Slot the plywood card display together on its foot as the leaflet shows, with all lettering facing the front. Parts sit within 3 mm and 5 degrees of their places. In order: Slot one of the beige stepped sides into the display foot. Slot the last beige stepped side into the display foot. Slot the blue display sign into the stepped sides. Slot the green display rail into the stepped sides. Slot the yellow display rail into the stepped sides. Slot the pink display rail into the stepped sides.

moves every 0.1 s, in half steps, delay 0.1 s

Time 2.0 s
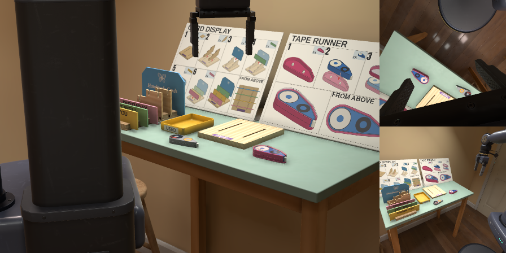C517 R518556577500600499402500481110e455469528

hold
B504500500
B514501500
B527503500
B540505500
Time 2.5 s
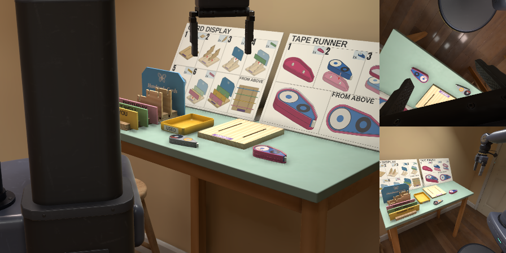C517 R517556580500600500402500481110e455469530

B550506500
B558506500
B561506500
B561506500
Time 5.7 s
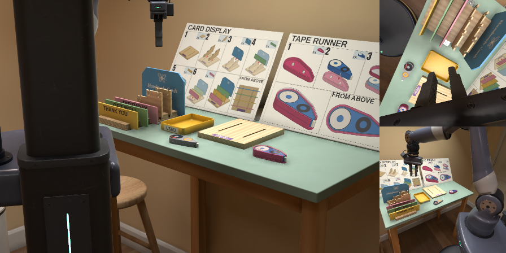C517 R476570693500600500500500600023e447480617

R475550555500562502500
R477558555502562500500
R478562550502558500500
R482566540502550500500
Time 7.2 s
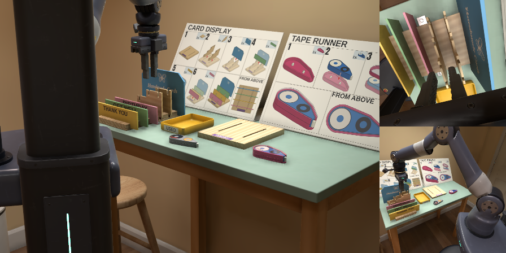C517 R468597711500600500569500572023e448497639

hold
R500496498
hold
R500498498
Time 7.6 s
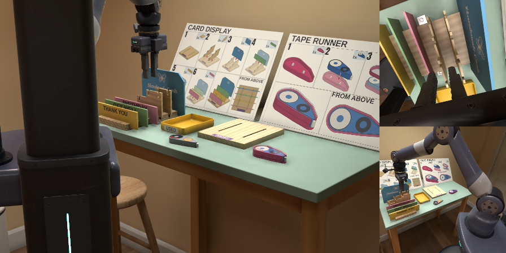C517 R468596710500600500569500572023e448496639

R498508498
R497522494
R495530493
R495534495
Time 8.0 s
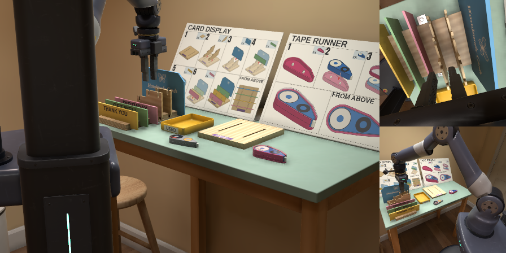C517 R467599710500600500569500572023e448497639

R495538495498500500500
R499542496
R500542498
R502532500
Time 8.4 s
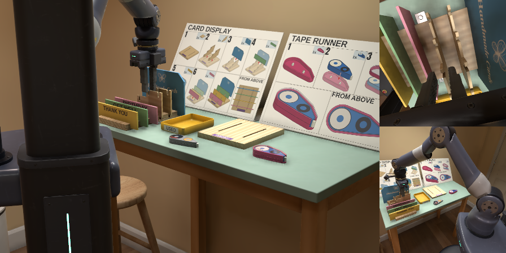C517 R467608709500600499569501572023e448500642

R500522498
R500512498
R500504498
hold
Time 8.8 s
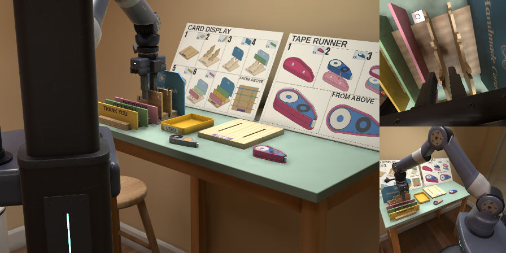C517 R467613709500600499569501572023e449503644

R500500498500500500477
hold
R500498498
hold
hold
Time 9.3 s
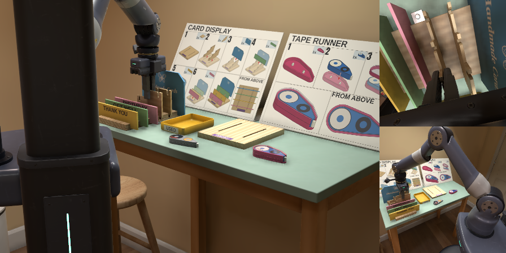C517 R467613709500600499569501572005e449503644

hold
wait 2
R500482498
R502466498
R505452495500498500500
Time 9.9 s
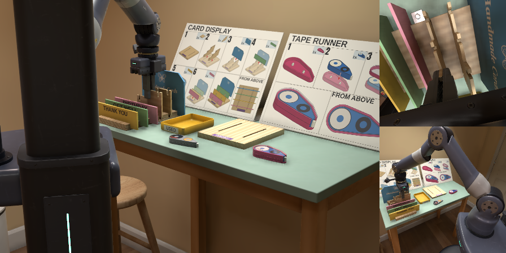C517 R467612709500600499569501572005e449502644

R512448490500494502500
R531452478500486502500
R553460465498476500500
R577466452498464500500
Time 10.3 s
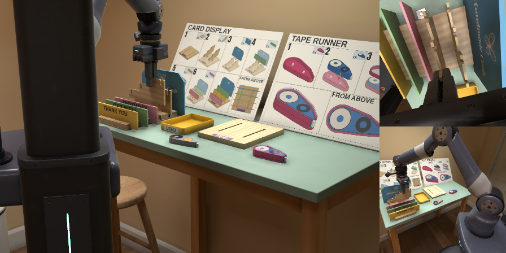C517 R470602707500600499565501576005e449497639

R592470444498454500500
R599474438496446501500
R603478436496440501500
R599484438496438501500
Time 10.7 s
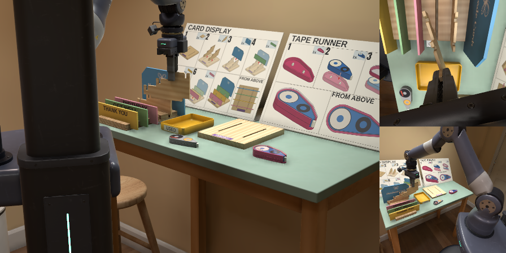C517 R489596696499600497537503593005e457494632

R597488439496438501500
R595494439496438499500
R597496439496438499500
R597500439495438497500
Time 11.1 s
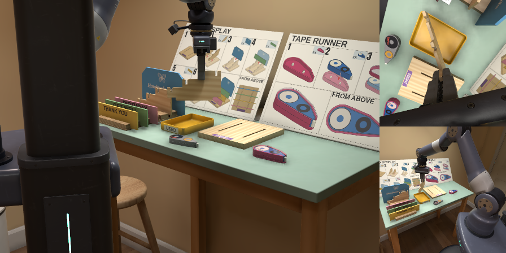C517 R510593684500600494492506600005e466494626

R601504436495436497500
R597510437495442497500
R595516437497448496500
R582522443498458498500
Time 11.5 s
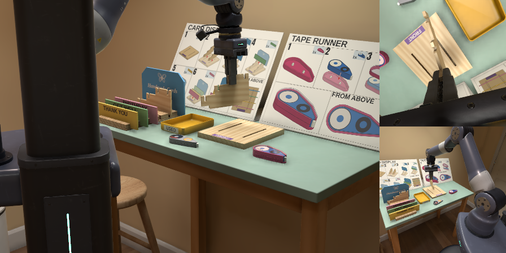C517 R532594671505600493449509586005e476496622

R563528453498468498500
R543532468498478498500
R525530481500486498500
R509516490
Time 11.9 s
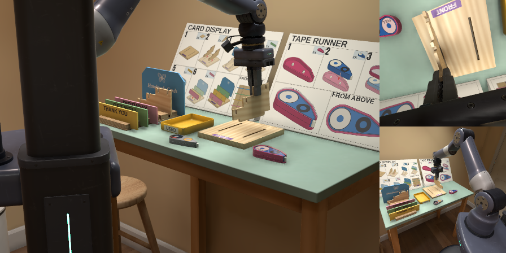C517 R547601661507600493429510570005e484501619

hold
hold
R498498500
hold
hold
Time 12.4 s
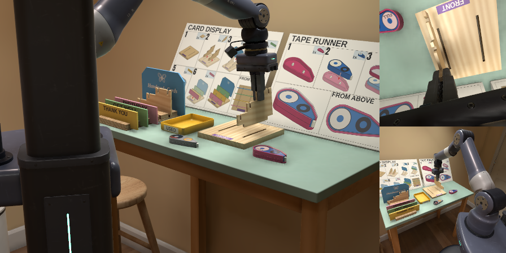C517 R548603660508599493427510568005e485502618

hold
R496498501
hold
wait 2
R501522504
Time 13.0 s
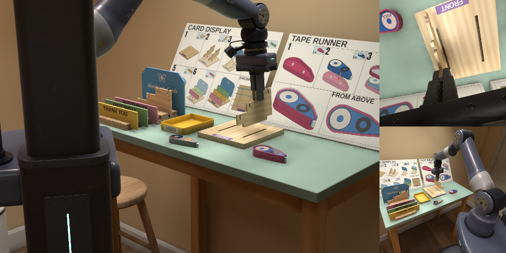C517 R548603660508599493427510568005e485502618

R503544508
R503542506
R500524502
R496510503
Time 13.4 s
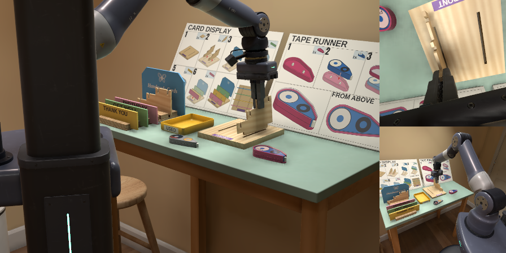C517 R548610661508599493427510568005e487506621

R492504503
R491504506
R492506503
R498506498505500505500
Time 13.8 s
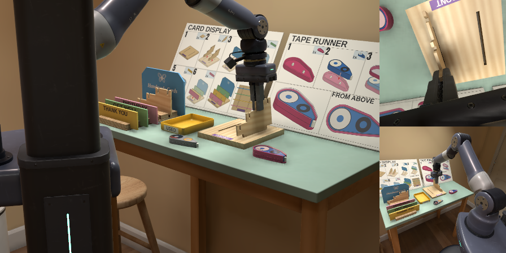C517 R548611662508599493427511568005e487506621

R503504495510500508500
R507504493510500510500
R505504493510500508500
R503504495505500505500
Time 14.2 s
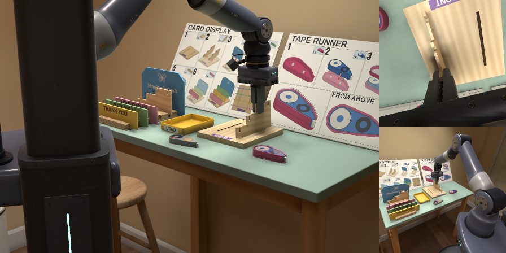C517 R548612661503600498427504568005e489507620

hold
R500502498
hold
hold
R500502498500500500517
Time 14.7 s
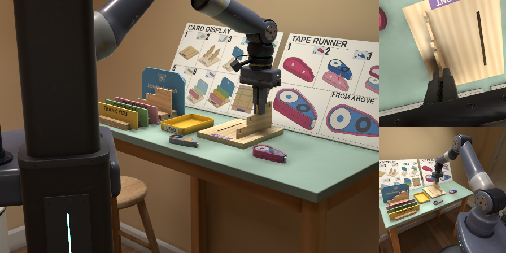C517 R549613661500600500427500568005e491508619

hold
hold
hold
hold
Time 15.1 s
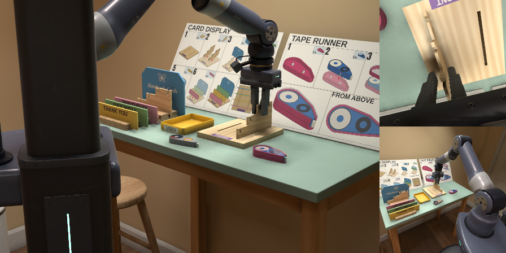C517 R549613661500600500427500568022e491508619

hold
R498488498
R498468498
R494454501500502500500
R491448506500504500500
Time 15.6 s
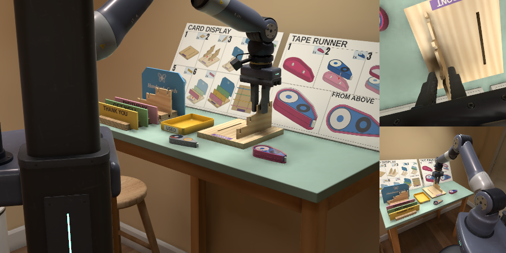C517 R549611661500600500427500568022e490507618

R476454514500510500500
R456462528500518500500
R432470540500528500500
R415472547500540500500
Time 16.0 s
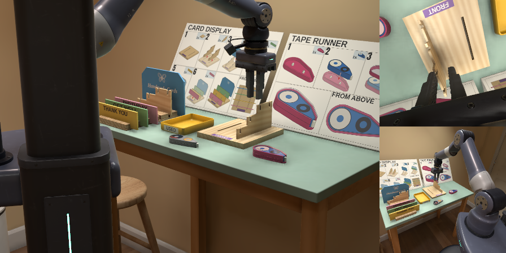C517 R544601664500600500432500574022e485501618

R401472551500550500500
R395474552500556500500
R395478552500560502500
R399482552500562502500
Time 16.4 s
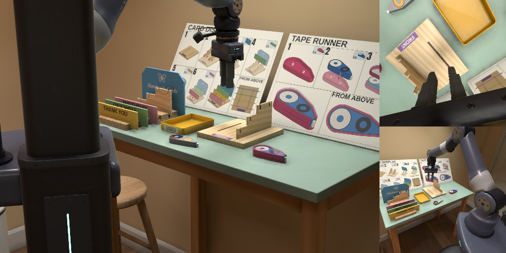C517 R523595675501600500462501593022e473494621

R402486553500564502500
R406490557500564500500
R407494563500564500500
R407496571500564502500
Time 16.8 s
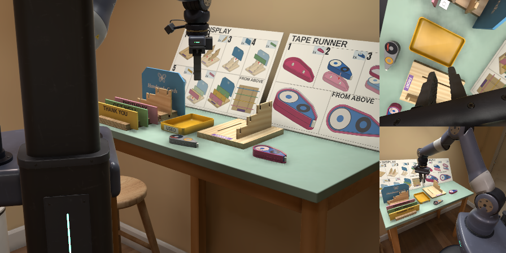C517 R502592686501600499508501600022e462491625

R414502576500560502500
R417508583502558500500
R431514581502548500500
R445520572500536502500
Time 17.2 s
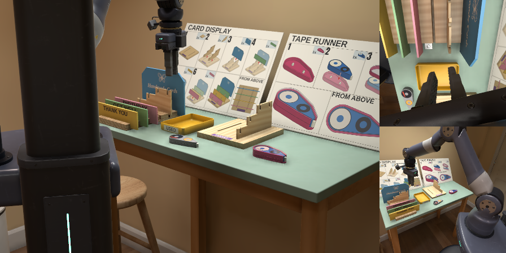C517 R483593703501600499551501586022e454494634

R461524557500526502500
R476524539502518500500
R489518520502510500500
R495508507
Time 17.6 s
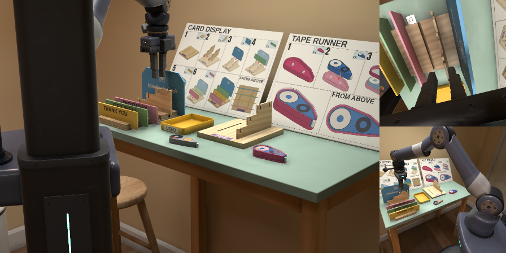C517 R474598716500600499568501573022e451502643

hold
hold
hold
hold
R502498498
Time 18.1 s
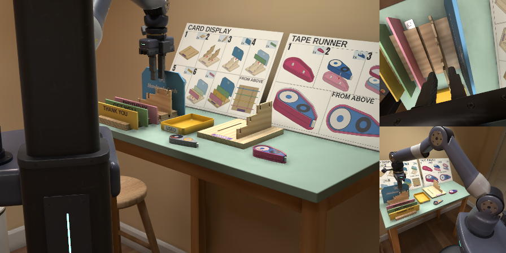C517 R473599717500600499569501572022e451503644

R504498497
hold
hold
hold
R499518496
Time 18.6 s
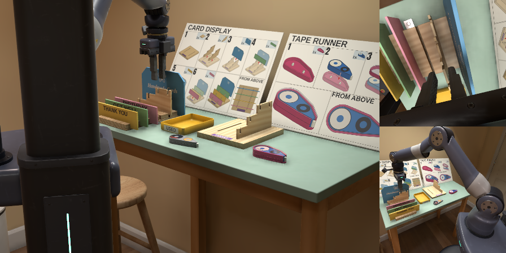C517 R474599717500600499569501572022e451503644

R499538496
R500546498
R500546498
R500540498
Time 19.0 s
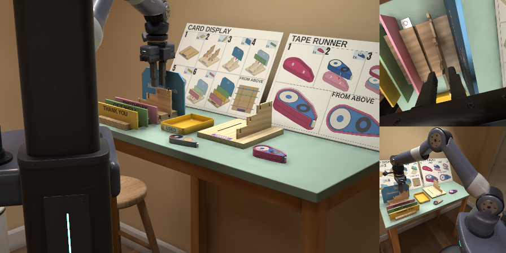C517 R474606717500600499569501572022e452506646

R500528498
R500514498
R500508498
hold
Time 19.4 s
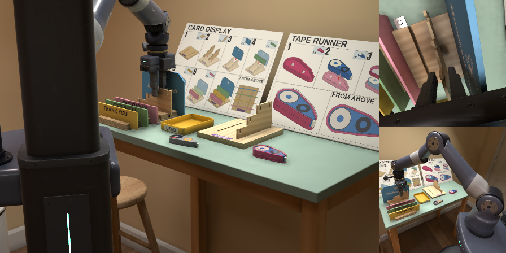C517 R474613716500600499569501572022e452509648

hold
R500496498500500500478
hold
hold
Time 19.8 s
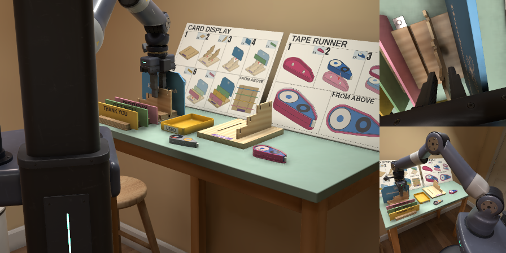C517 R474613716500600499569501572018e452509648

hold
hold
hold
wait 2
R500482498
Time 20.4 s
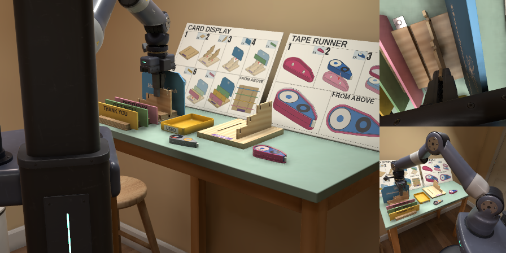C517 R474613717500600499569501572005e452509648

R500464498
R503444495500494500500
R510434488500486500500
R530428473498474502500
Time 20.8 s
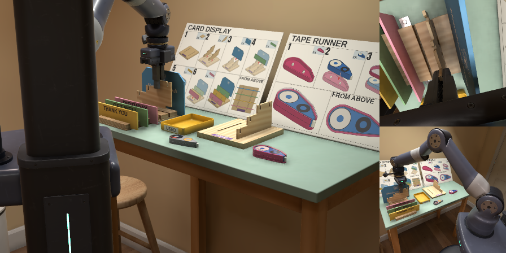C517 R474605716500600499567500574005e452506646

R549430455496460503500
R567438444496448503500
R575452440496440501500
R581466439496436501500
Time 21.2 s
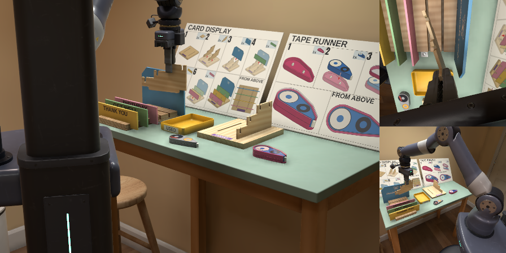C517 R486591707499600497540503592005e455498638

R581478441496436501500
R580490444496438501500
R580498444496436499500
R580508446496436499500
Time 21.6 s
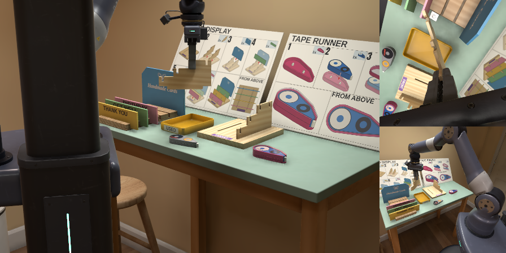C517 R503587695500600494494506600005e462496632

R580518448496436499500
R580530448495438497500
R578538446495442497500
R569548452497450496500
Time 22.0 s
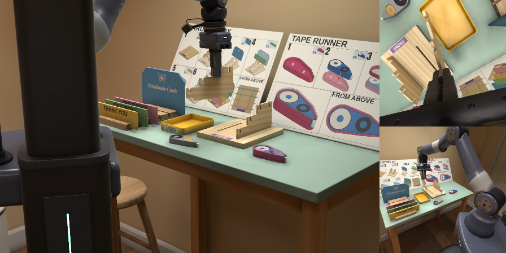C517 R521592684504600492449509586005e470497628

R554552460498460498500
R532548474498474498500
R516538487500484498500
R507522495
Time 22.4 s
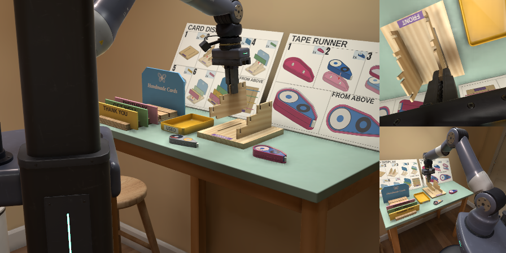C517 R531603677507599492429510570005e477501627

hold
R498498498500500500500
hold
R498500500
R498512500
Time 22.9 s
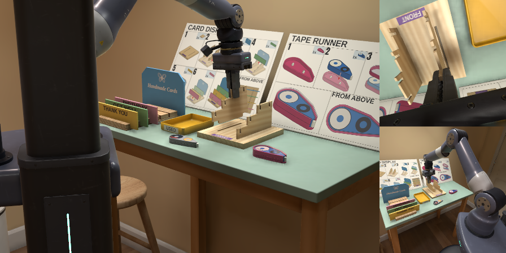C517 R532605677507599493427510568005e478503627

R498526500
R498528498
R498522498
R496512501
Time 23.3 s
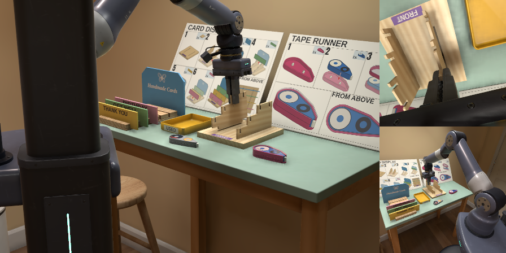C517 R532610677507599492427510568005e479505629

R494504503
R493504505
R492504503
R496506499505500505500
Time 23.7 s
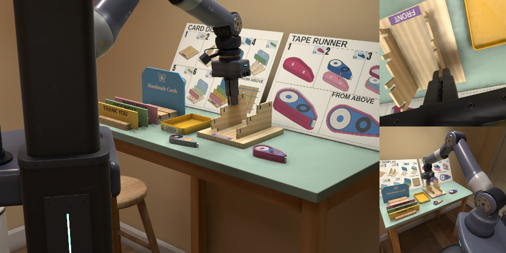C517 R531611678508599492427511568005e479505629

R503506495510500508500
R507506493512500510500
R507506493510500508500
R503504495505500505500
